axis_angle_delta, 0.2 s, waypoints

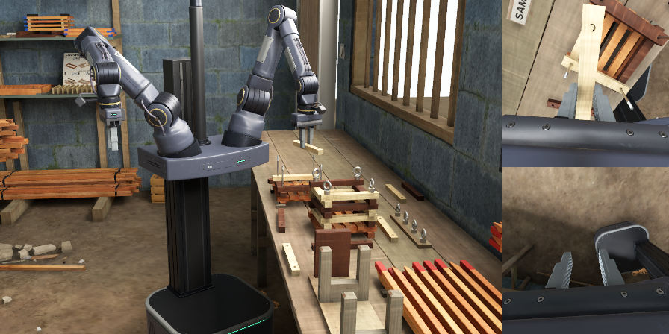R 240 -467 283, 0 0 -100, -99 16 0, 38. L 314 266 198, 0 1 -100, -13 -99 -1, 21. Base. Camera 1863 -1065 670, -79 55 -27, 57 82 -1

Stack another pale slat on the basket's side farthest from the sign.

right position: 0.0 0.0 0.0
left position: -0.9 -4.8 0.0; rotation: -0.04 0.01 -1.00 12.5; gripper: 0.0
base: 0.0 0.0 0.0
